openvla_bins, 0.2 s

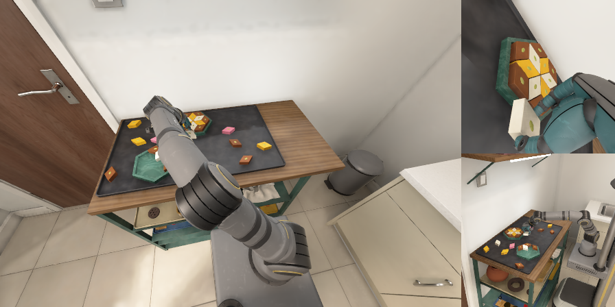R -173 -87 660, 25 61 75, -5 -77 64, 17, tips 13 18 104, 13 59 105, 6 37 56. Base. Camera 528, 0 -64 -77

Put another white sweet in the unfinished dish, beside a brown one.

101 156 105 128 143 145 8 128 128 128 128 128 128 128 128 128 128 128 128
